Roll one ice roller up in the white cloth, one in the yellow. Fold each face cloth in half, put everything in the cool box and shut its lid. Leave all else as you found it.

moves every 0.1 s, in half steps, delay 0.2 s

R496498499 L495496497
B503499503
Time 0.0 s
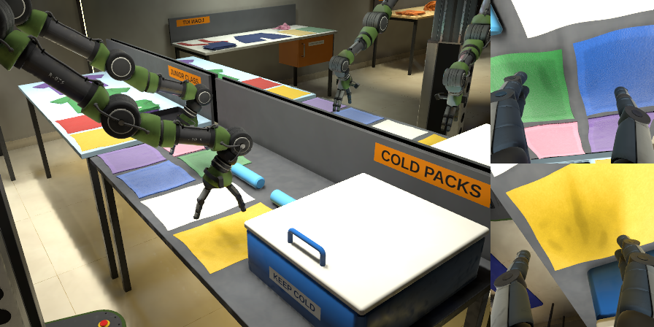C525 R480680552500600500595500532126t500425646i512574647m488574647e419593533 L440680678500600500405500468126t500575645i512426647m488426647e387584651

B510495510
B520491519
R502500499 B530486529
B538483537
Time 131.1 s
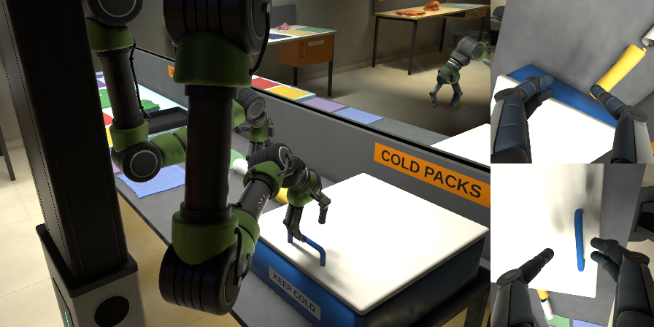C525 R541650479517598512421521443055t500463645i512535646m488536647e489605382 L513647564501600500545499589055t500537645i512464646m488465646e436610500

hold
hold
hold
hold
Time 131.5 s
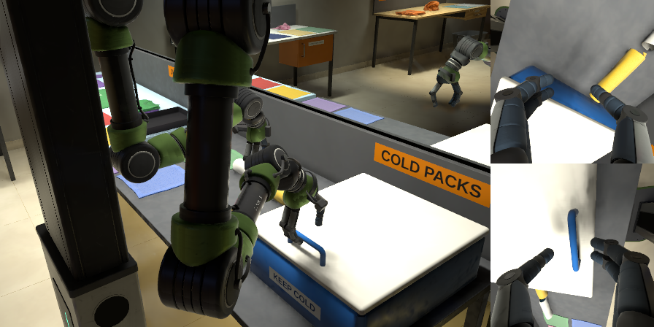C525 R539650478517598512421521443055t500463645i512535646m488536647e489604379 L511647564500600500544500590055t500537645i512464646m488465646e435610499

R498508499
R499520502
R500532504
R501540505
R503544507
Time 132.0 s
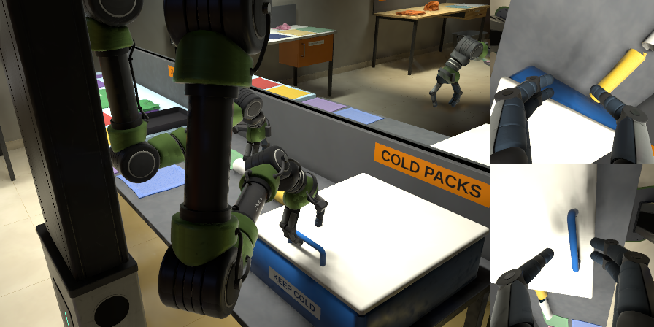C525 R539651478517598512421521443055t500463645i512535646m488536647e489604379 L511647564500600500544500590055t500537645i512464646m488465646e435610500

R503544507
R501542505
R500536504
hold
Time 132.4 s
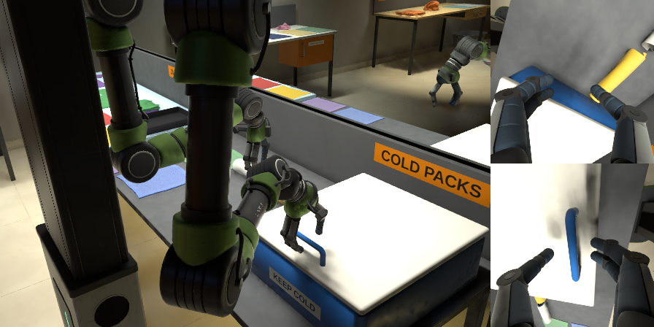C525 R540658479517598512421521443055t500463645i512535646m488536647e489605380 L512647564500600500544500590055t500537645i512464646m488465646e435610500

R499510502
hold
hold
hold
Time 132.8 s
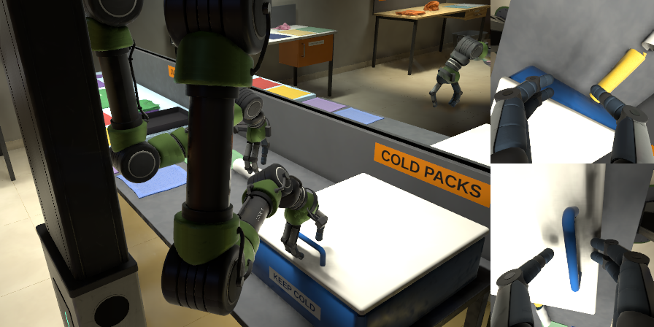C525 R540663480517598512421521443055t500463645i512535646m488536647e489605381 L512647564500600500544500590055t500537645i512464646m488465646e435610500

Rt500504500i500496500m500496500
Rt500505500i500495500m500495500
Rm500495500
Rt500505500i500495500m500495500
Rt500505500i500495500m500495500
Rt500505500i500495500m500495500
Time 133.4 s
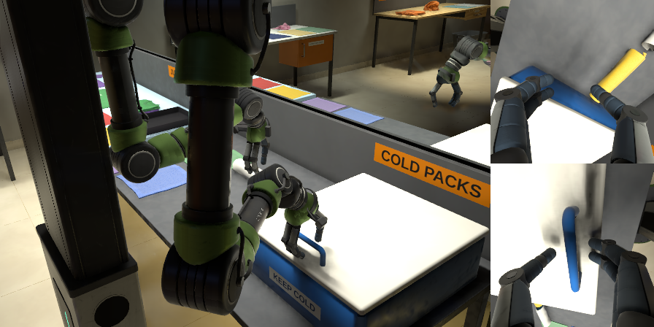C525 R540663480517598512421521443048t500467645i512532647m488532647e489605381 L511647564500600500544500590055t500537645i512464646m488465646e435610500

Rt500505500i500495500m500494500
Rt500505500i500495500m500494500
Rt500505500i500495500m500494500
Rt500504500i500495500m500494500
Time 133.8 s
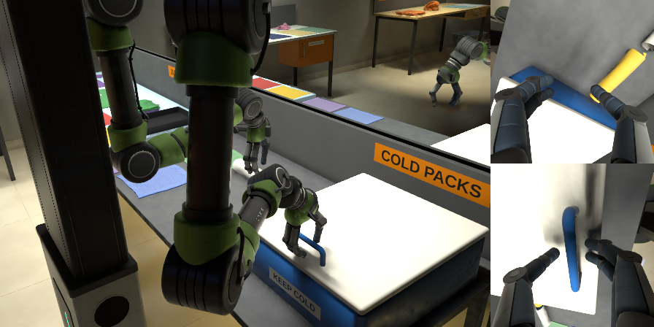C525 R540663480517598512421521443037t500473645i512526647m488526647e489605381 L511647564500600500544500590055t500537645i512464646m488465646e435610500

Rt500504500i500495500m500494500
Rt500504500i500495500m500494500
Rt500504500i500495500m500494500
Rt500504500i500495500m500494500
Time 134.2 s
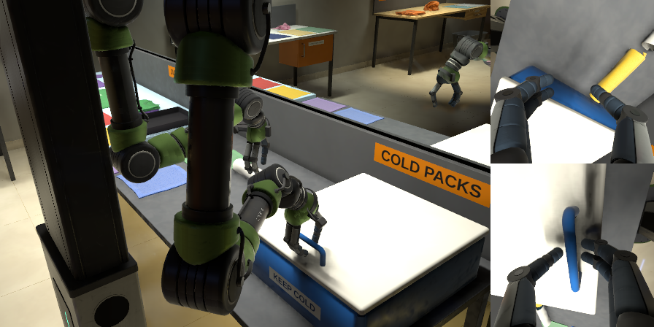C525 R540663480517598512421521443025t500478645i512521647m488519647e489605381 L511647564500600500544500590055t500537645i512464646m488465646e435610500

Rt500504500i500495500m500494500
Rt500504500i500495500m500494500
Rt500504500i500495500m500494500
Rt500504500i500495500m500494500
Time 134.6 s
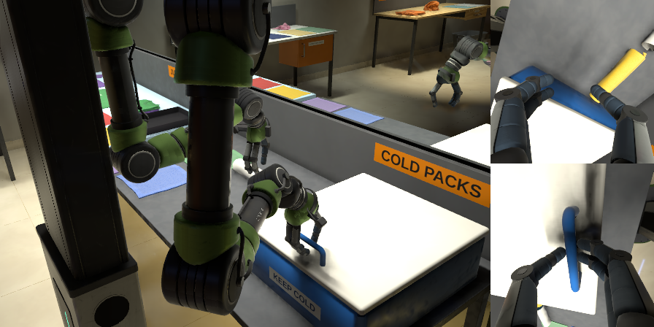C525 R540663480517598512421521443014t500483645i512515647m488513647e489605381 L511647564500600500544500590055t500537645i512464646m488465646e435610500

Rt500504500i500495500m500495499
Rt500504500i500495500
Rt500504500i500495500m500498500
Rt500504500i500496500
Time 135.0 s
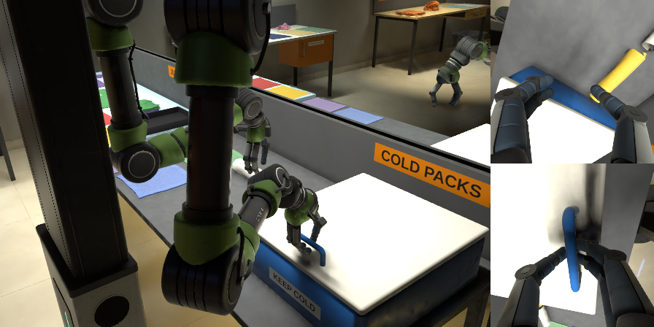C525 R540663480517598512421521443004t500487645i512510647m488506647e489605381 L511647564500600500544500590055t500537645i512464646m488465646e435610500

Rt500504500i500497500
Rt500501500i500499500m500499500
Rt500506497i500494497m500494497
Rt500514493i500488494m500488494
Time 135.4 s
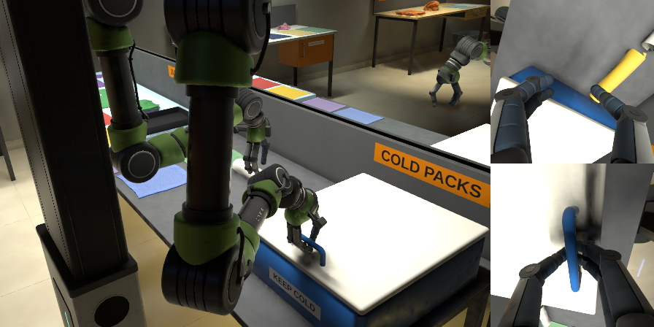C525 R540663480517598512421521443000t500492645i512505647m488505647e489605381 L511647564500600500544500590055t500537645i512464646m488465646e435610500

Rt500521487i500482490m500481490
Rt500521487i500483491
Rm500483491
hold
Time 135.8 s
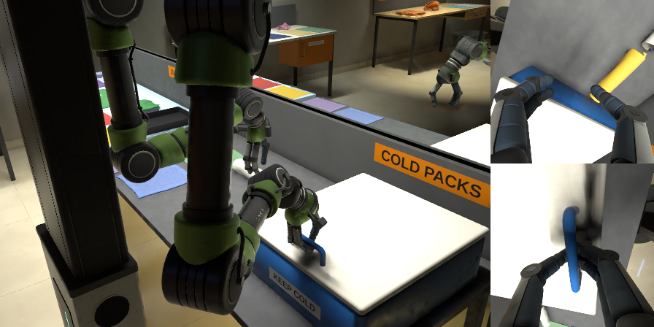C525 R540663480517598512421521443000t500495643i512501645m488500645e489605382 L512648564500600500544500590055t500537645i512464646m488465646e435610500

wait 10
R495490497
R495484497
R496476495
R496470495503500499500
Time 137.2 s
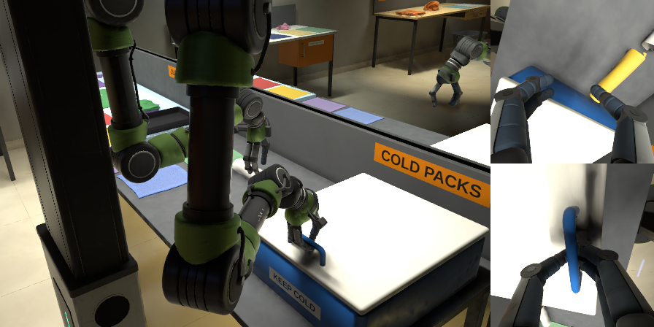C525 R540663480517598512421521443000t500496643i512500645m488499645e489605382 L512648564500600500544500590055t500537645i512464646m488465646e434610499

R498466496
R497462498502500497500
R498462499502500497500
R498462499502500497500
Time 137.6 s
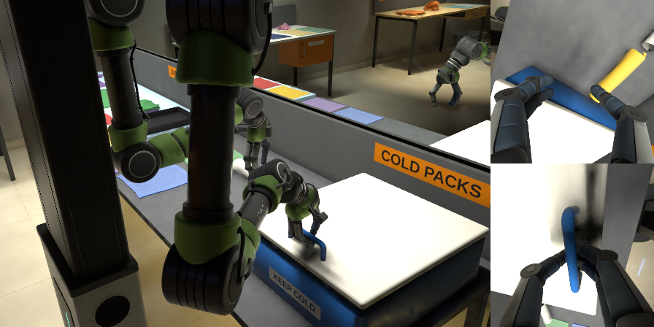C525 R541659480517598513421521443000t500495643i512499644m488499645e489605381 L512648564500600500544500590055t500537645i512464646m488465646e434610499

R499464497502500497500
R498464499502500497500
R498468499
R498472499
